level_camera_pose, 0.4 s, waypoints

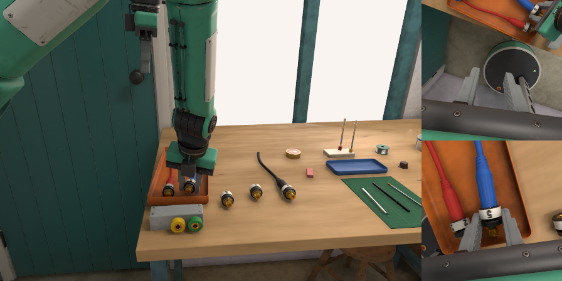R -57 376 648, -11 95 30, 98 15 -13, 28. L -161 88 728, -12 99 6, 23 8 -97, 36. Camera 1208, 0 36 93, 100 1 0
R486594412489595530598515487028 L460522432488599506523508403036

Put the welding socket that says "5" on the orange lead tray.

R486596412490595530598514487000 L460522432488599505524507403036
